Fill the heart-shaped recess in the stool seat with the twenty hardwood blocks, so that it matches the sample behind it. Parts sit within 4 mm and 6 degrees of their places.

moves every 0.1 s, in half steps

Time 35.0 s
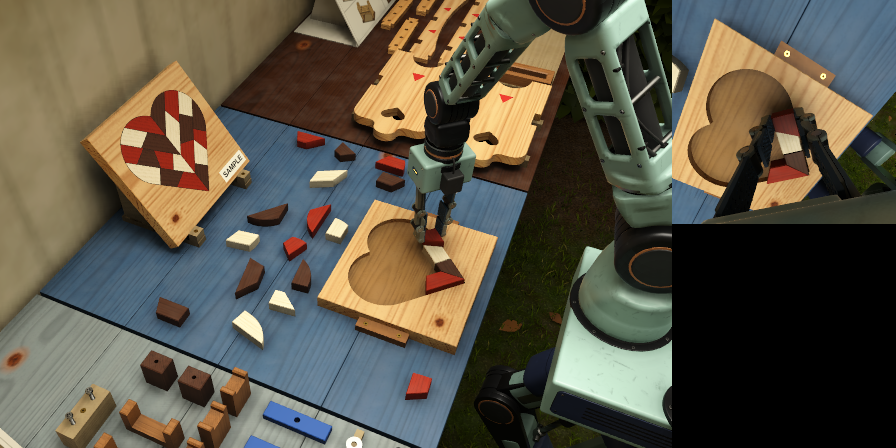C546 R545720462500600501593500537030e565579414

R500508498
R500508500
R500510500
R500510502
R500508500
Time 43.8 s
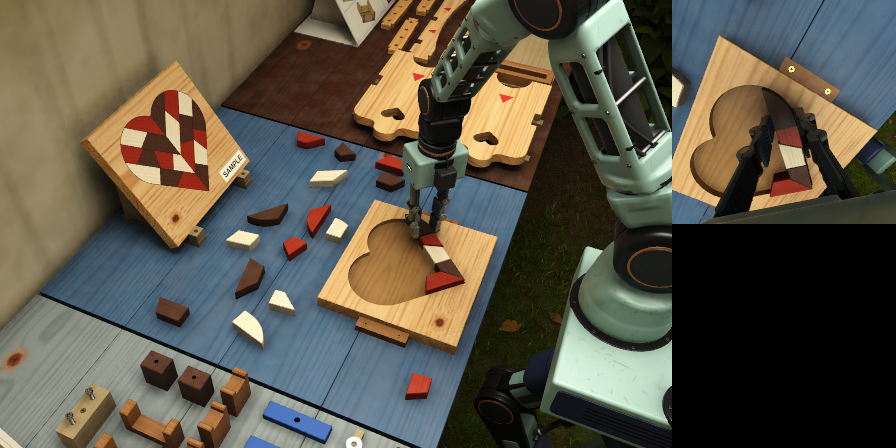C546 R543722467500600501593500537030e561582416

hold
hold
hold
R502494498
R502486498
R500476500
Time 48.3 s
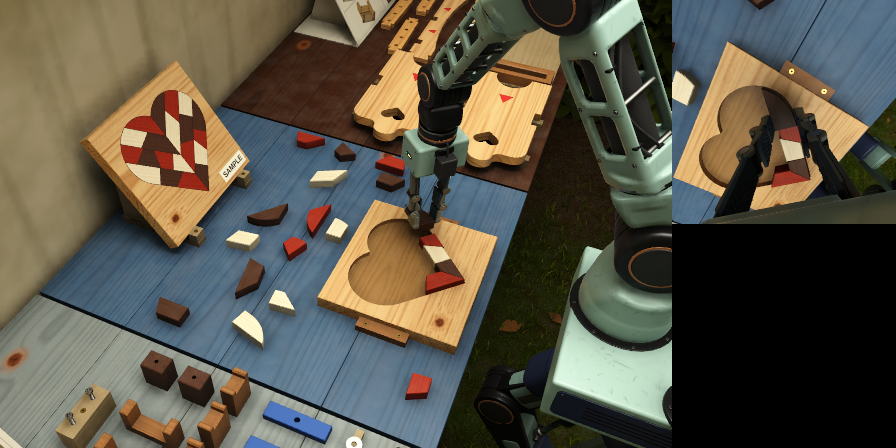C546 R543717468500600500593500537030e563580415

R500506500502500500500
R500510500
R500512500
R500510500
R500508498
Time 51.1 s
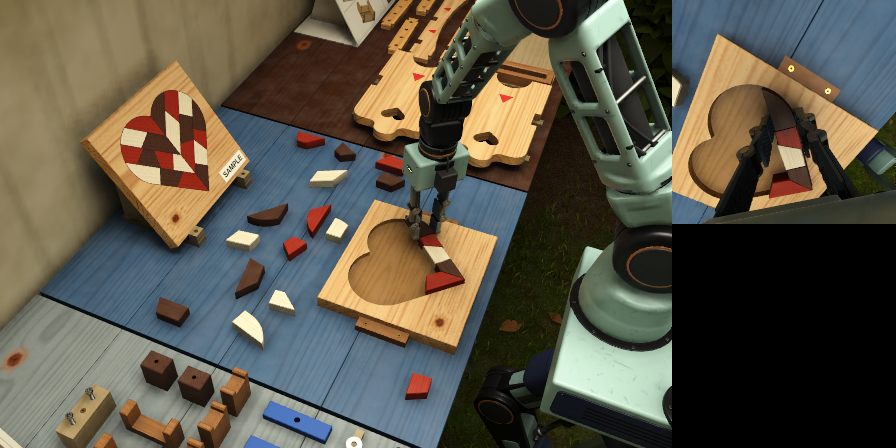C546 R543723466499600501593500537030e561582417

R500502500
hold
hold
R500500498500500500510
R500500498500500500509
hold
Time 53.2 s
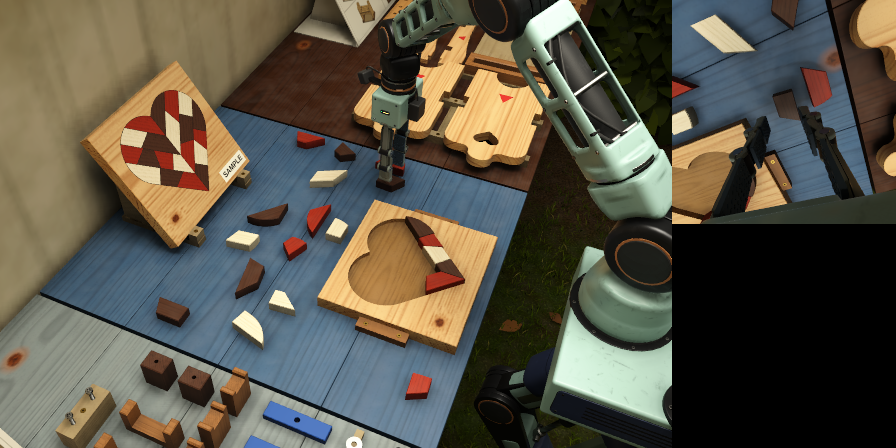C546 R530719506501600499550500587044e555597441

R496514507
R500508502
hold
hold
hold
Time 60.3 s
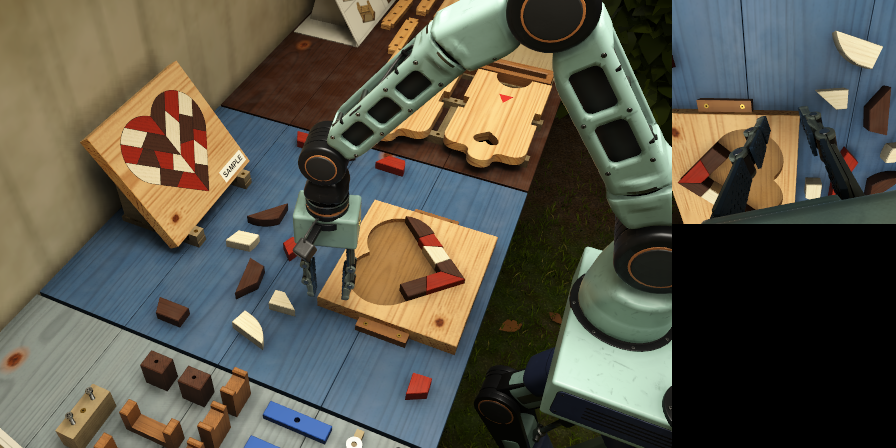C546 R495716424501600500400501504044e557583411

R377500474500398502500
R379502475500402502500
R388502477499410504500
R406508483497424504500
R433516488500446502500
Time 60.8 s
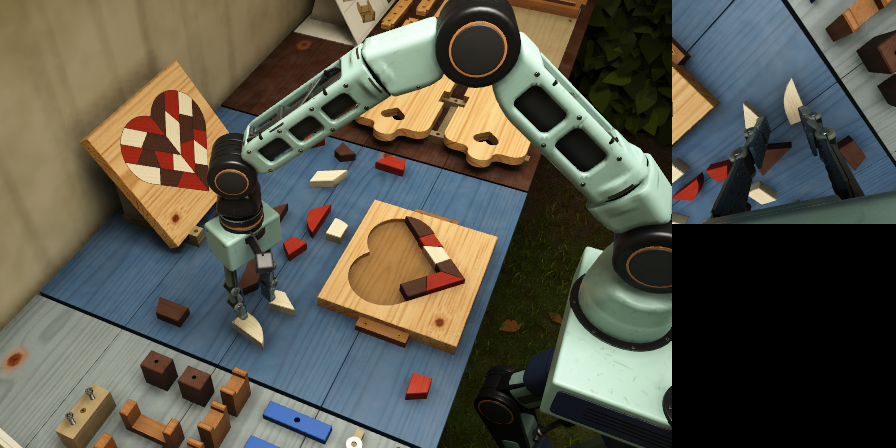C546 R466718418501600500429501429044e540599417

R461520492500468502500
R483518494499486504500
R496512499500496502500
R500506500
hold
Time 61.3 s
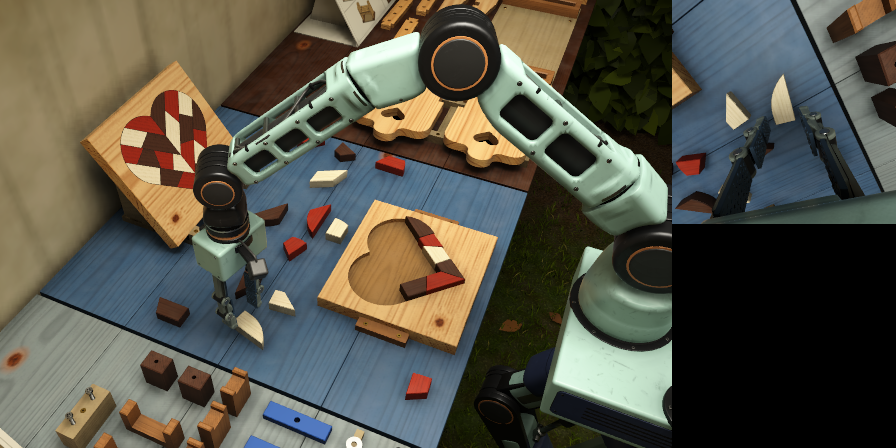C546 R463721417501600500437500422044e536604418

hold
hold
R500510502
R500522502
R498526502
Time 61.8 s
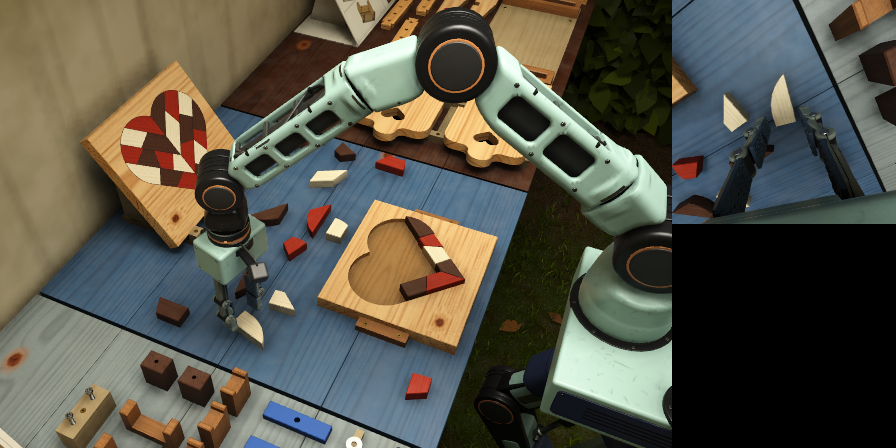C546 R463723417501600500437500422044e536605419

R498522500500500502500
R500516500
R502510502
hold
R500502500500500500481
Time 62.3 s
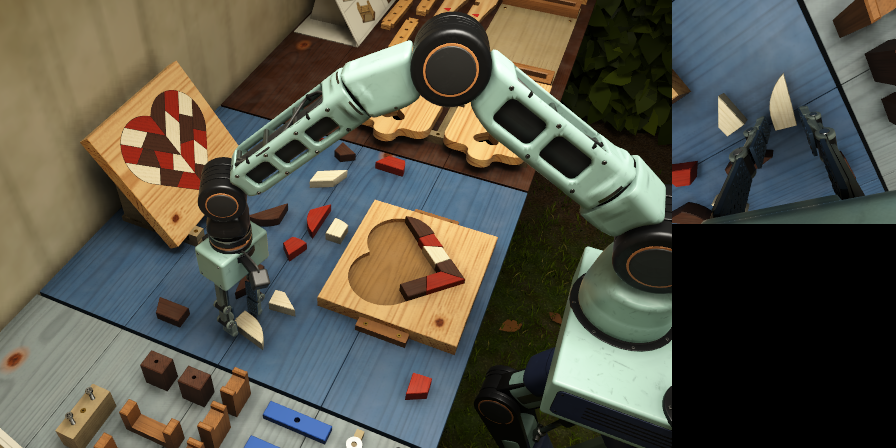C546 R463727418500600500437500422044e534607419

hold
hold
hold
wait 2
R500498500500500500493
R500484500500502500504
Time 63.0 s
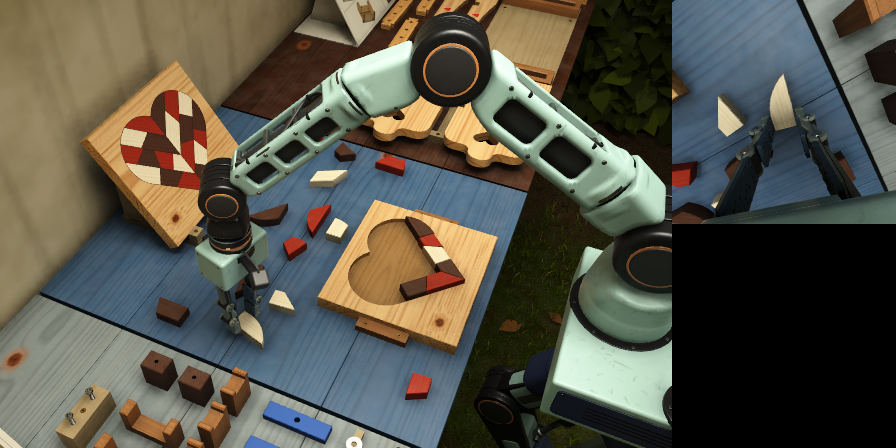C546 R463727417500600500437500422030e534607419

R504468501500504500500
R518456504500516500500e521466486
R538454506500532498500e532452482
R563456509500556498500
R587466516500578498500
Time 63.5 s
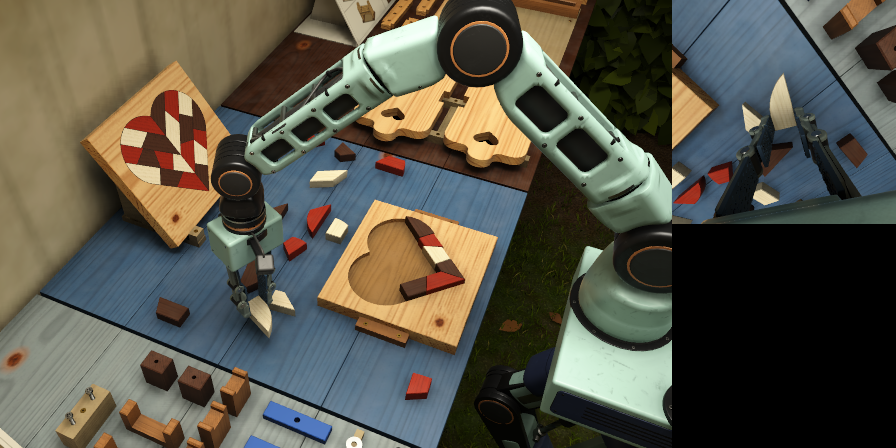C546 R468718418500600500424500435030e542596416

R598480518500590500500
R606492520500598498500
R609498518498600498500
R610500519498600498500
R608500520500600498500
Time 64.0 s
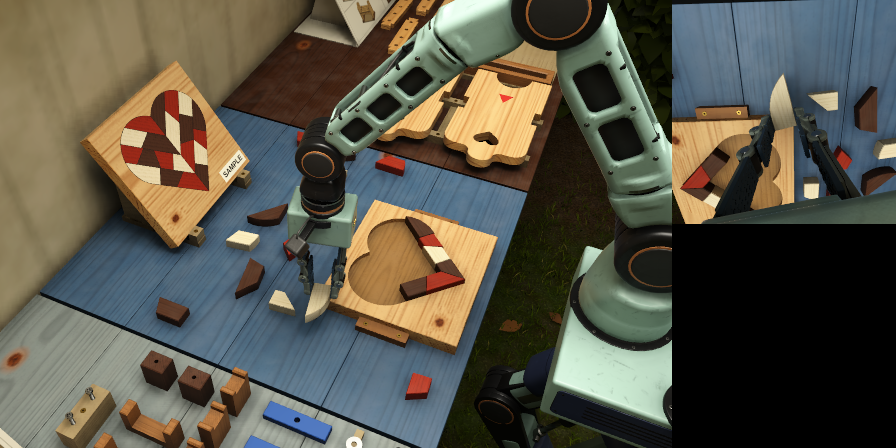C546 R496714423498600500402499518030e559581410

R608500520501600496500
R603500517499594496500
R594502517498586498500
R571506513500566498500
R547510508500544498500
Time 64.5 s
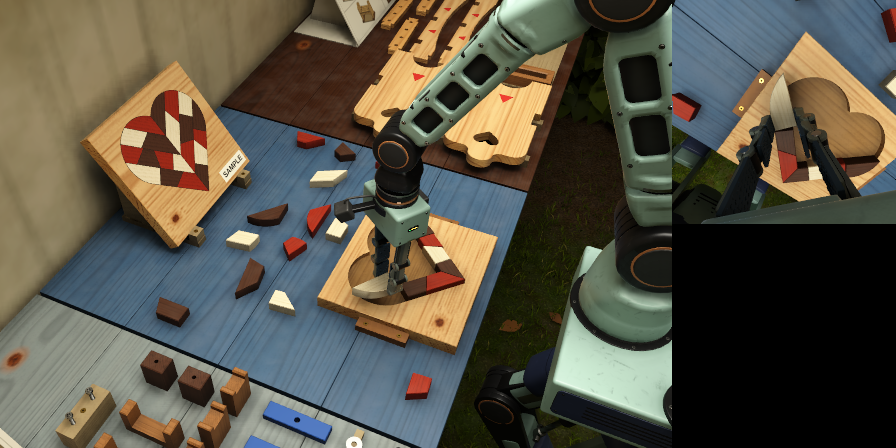C546 R525715429499600500454500589030e572574406

R524512505500522498500
R508512502500508498500
hold
R500502500
hold
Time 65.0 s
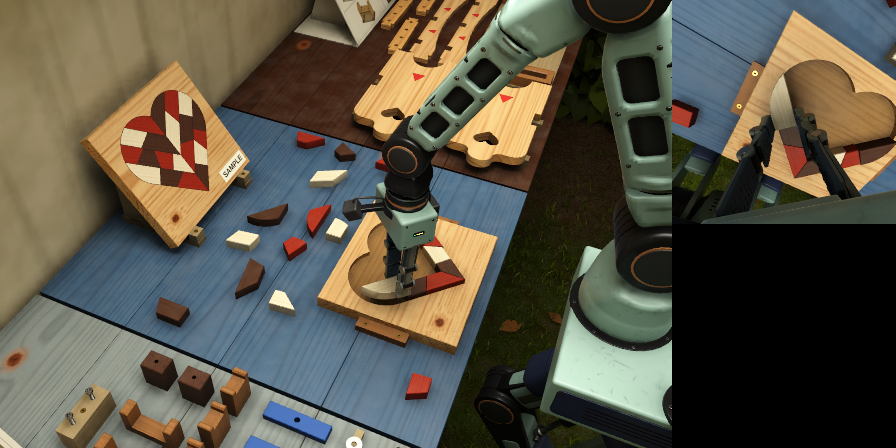C546 R528717429500600500464500593030e572574406

hold
hold
R500502502
R500506502500502502500
R500508500
R502510500
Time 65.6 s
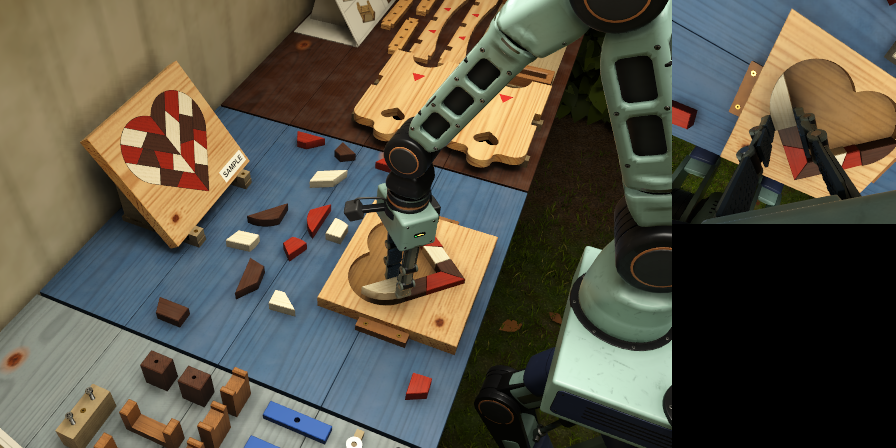C546 R528718429500600500464500593030e571575407

R502510500
R502508500
R504506501
R504506501
R502508500
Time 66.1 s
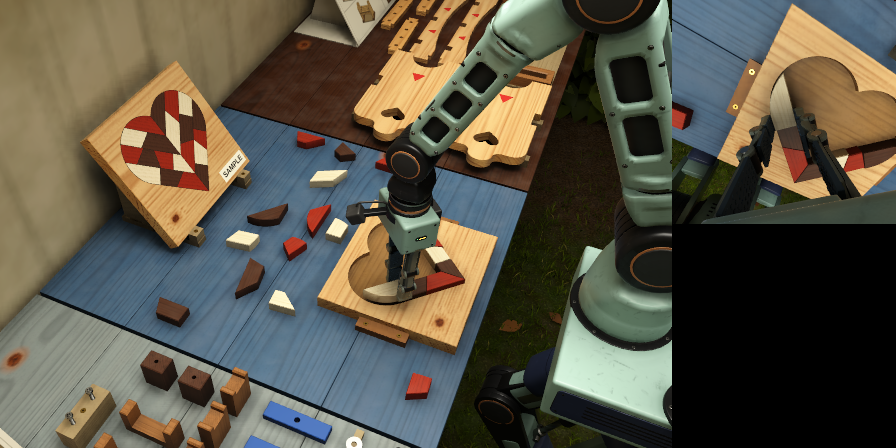C546 R529720430499600500464500593030e570575408

R500508500
R500508500
R500508500
R500510500
R500510500
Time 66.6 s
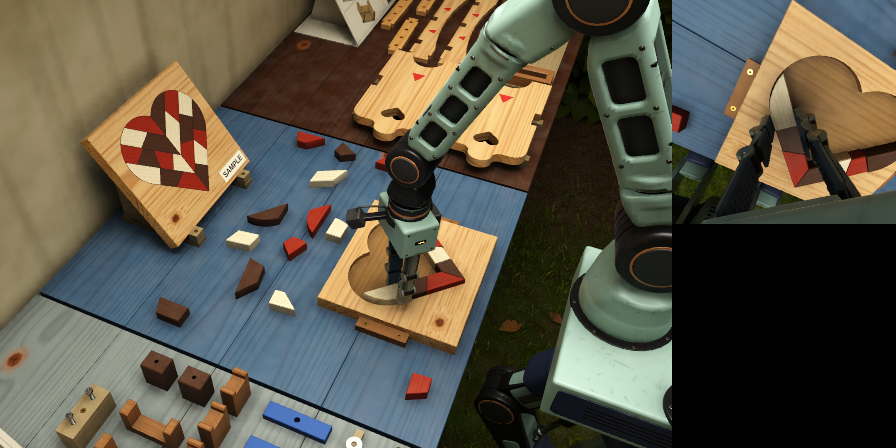C546 R529722430499600500464500593030e568576408

hold
hold
R500498500
R500488500
R500474500
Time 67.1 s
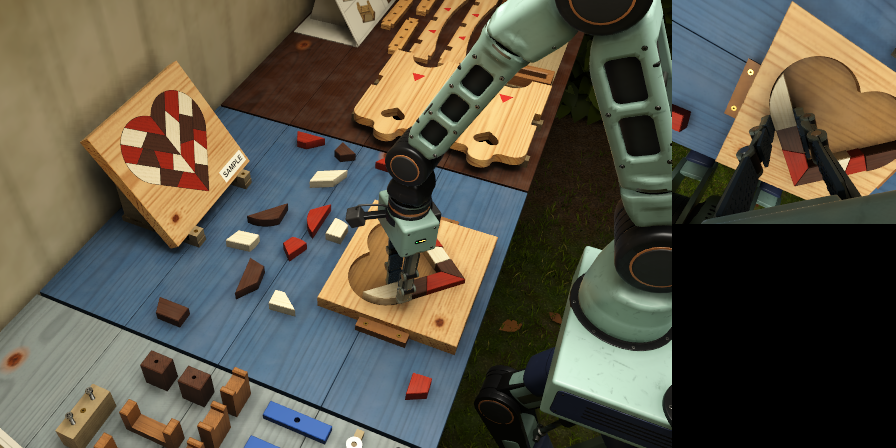C546 R529721430499600500464500593030e568576408

R500464500
R496474499
R493490496
R493500496
hold
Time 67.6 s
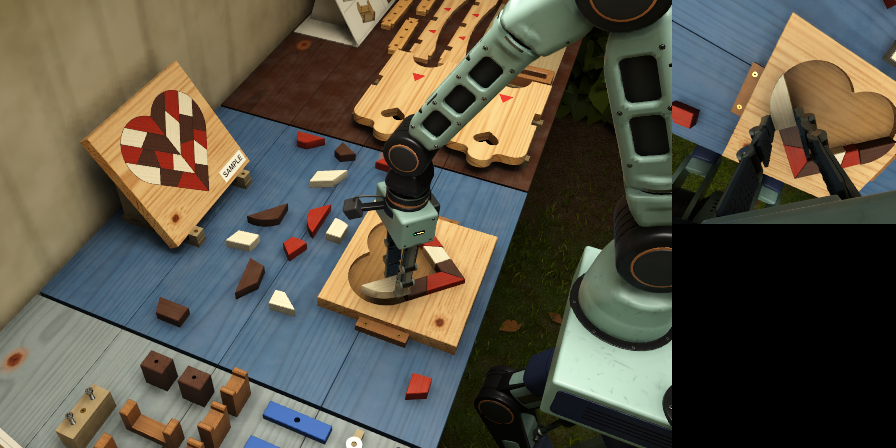C546 R528716429499600500464500593030e572574406

hold
hold
R500502500
R502506500
R502510500
R500510500
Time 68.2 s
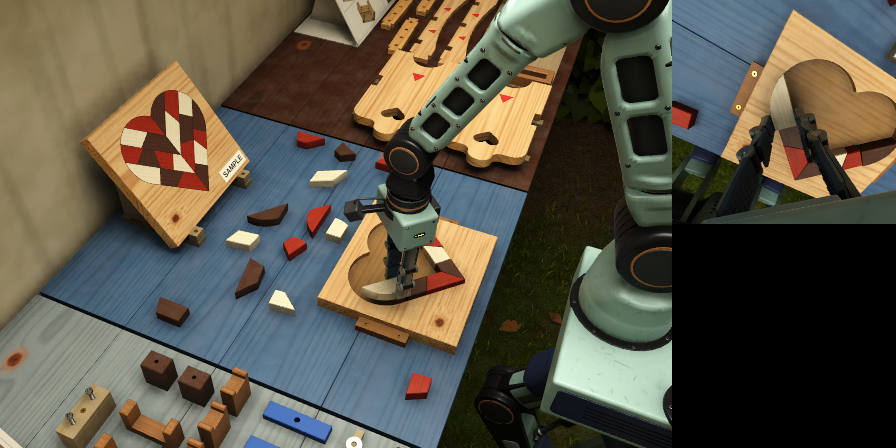C546 R528718429499600500464500593030e571575407

R500510502
R502508502
R504508501
R506506501
R504506501
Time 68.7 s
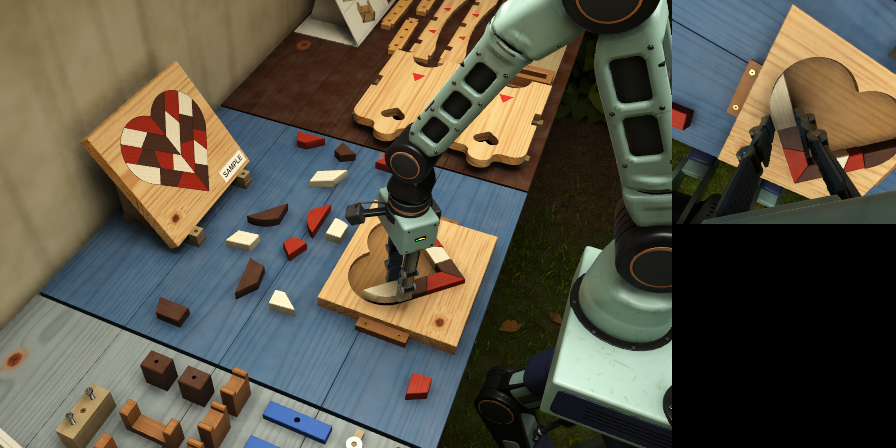C546 R529720430499600500464500593030e570575407

R502508500
R500510500
R500510500e491504496
R500508500
R500508500
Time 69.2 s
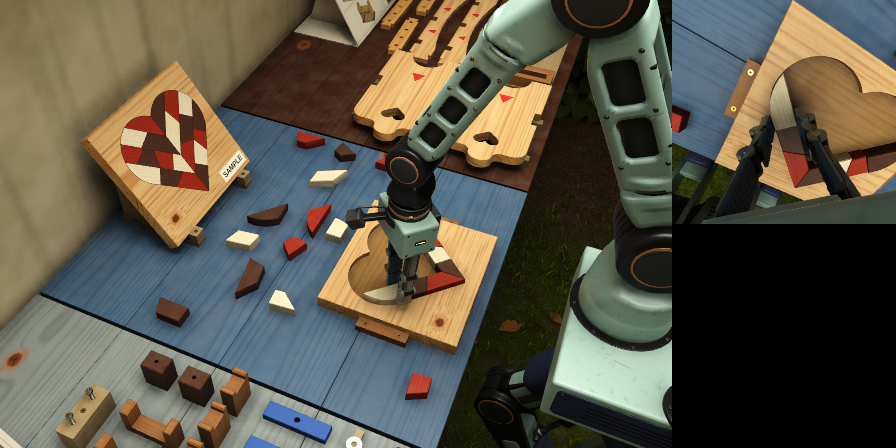C546 R529722430499600500464500593030e567576407

R500506500
R500504500
hold
hold
hold
R500500500500500500510
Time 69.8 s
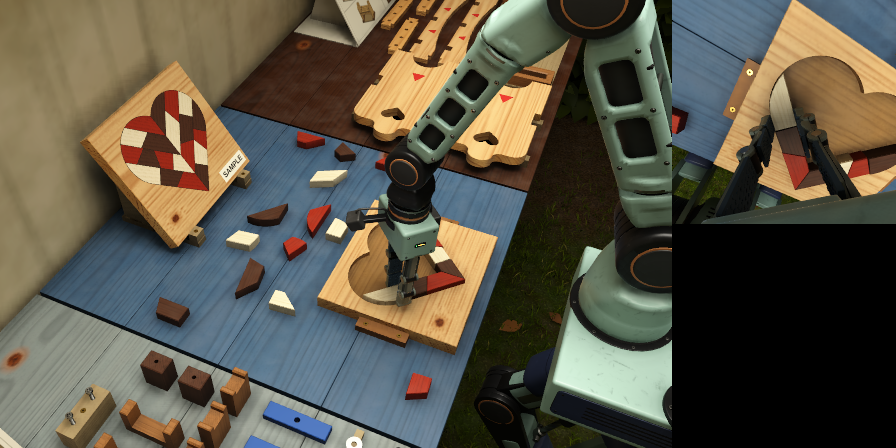C546 R529723430499600500464500593030e567577408

R500500500500500500509
hold
hold
R500492500500500500504
R500480502
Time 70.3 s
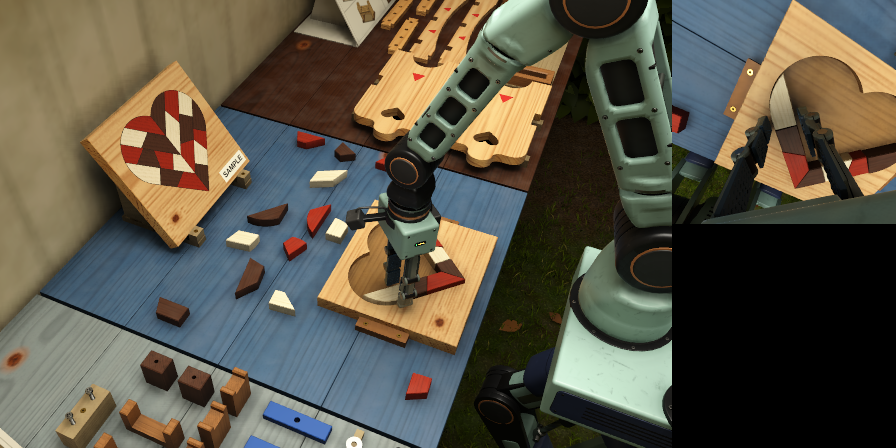C546 R529723430499600500464500593040e567577408

R495472513500502500500
R487470532500504500500
R475478560500506500500
R463490590500510500500
R453498617500512500500
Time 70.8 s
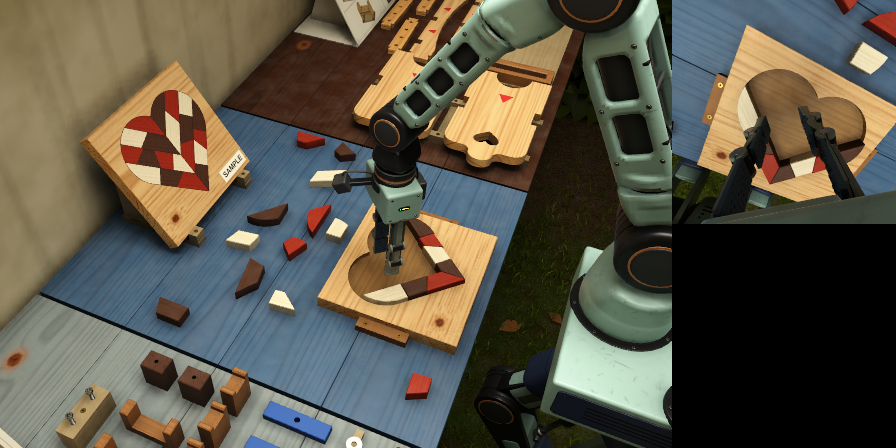C546 R523716442499600500469500595044e568577411

R449500628500512500500
R448500632500514500500
R448502632502514500500
R448502632502514500500
R448500632502514500500
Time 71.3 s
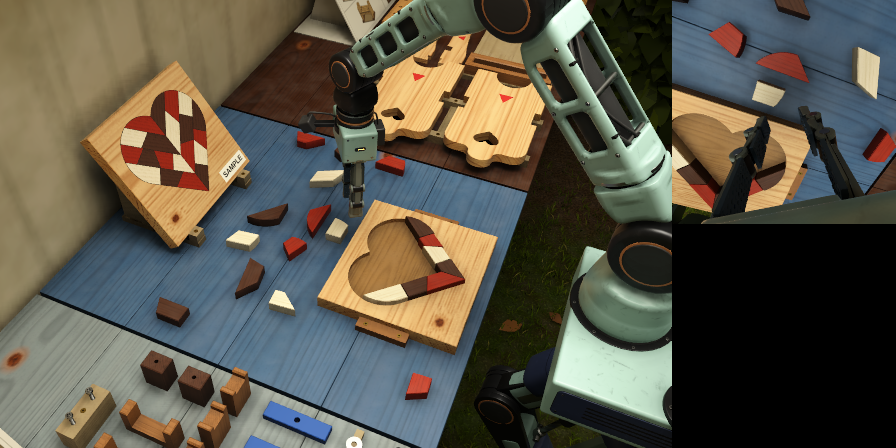C546 R509716478500600499481501598044e555590428

R448500632502514502500
R450502624502514502500
R459508602502512500500
R470516574502508500500
R481520543504504503500
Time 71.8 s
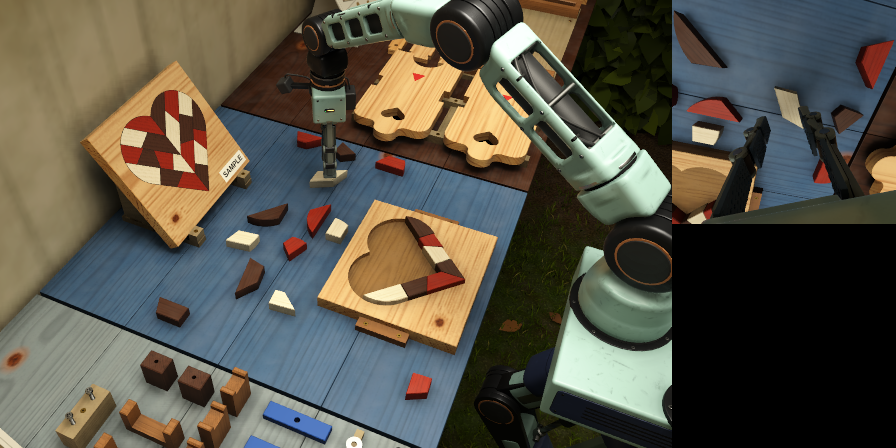C546 R497719508501600499493501600044e546611446

R490518518
R495512505
hold
hold
hold
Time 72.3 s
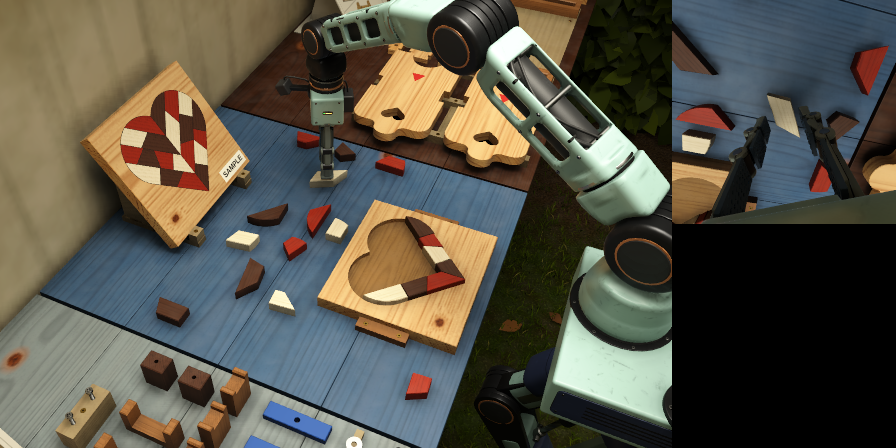C546 R497721510500600500493500600044e546613447

hold
R502512500e492506498
R504522501
R502526500
R500522500
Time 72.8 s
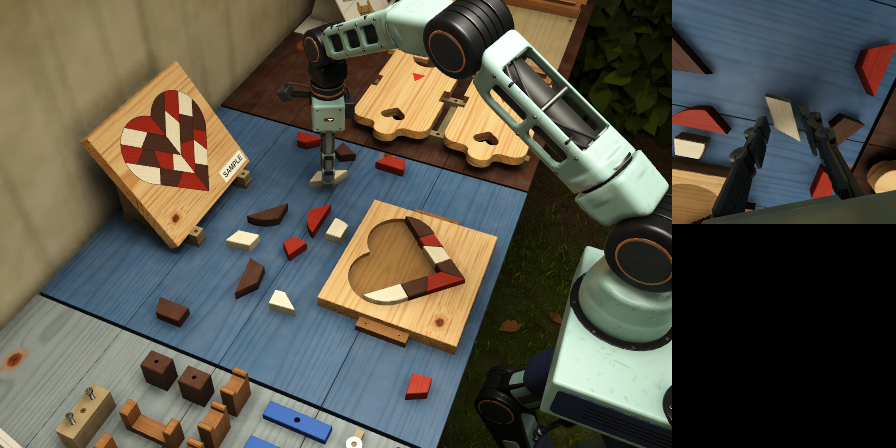C546 R497725510500600500493500600044e544615447

R500516500
R500512500
hold
R500502500500500500481
hold
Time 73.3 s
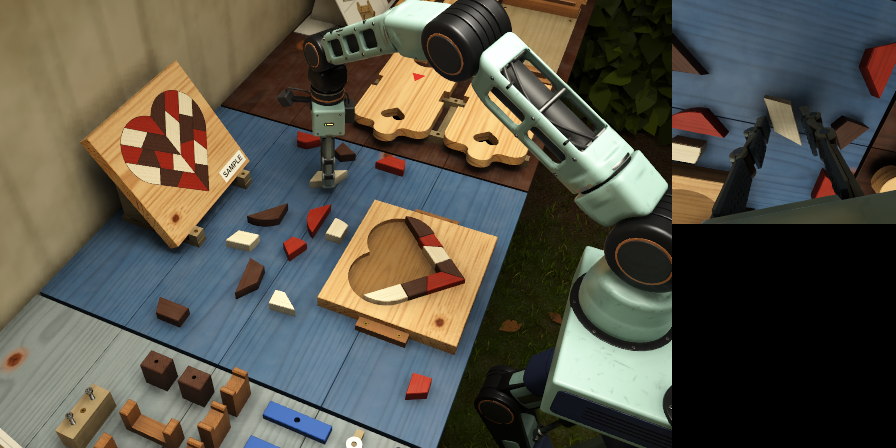C546 R497727510500600500493500600044e544616448

hold
hold
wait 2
R500498500500500500493
R500488500500502500504
R503478496500504500500
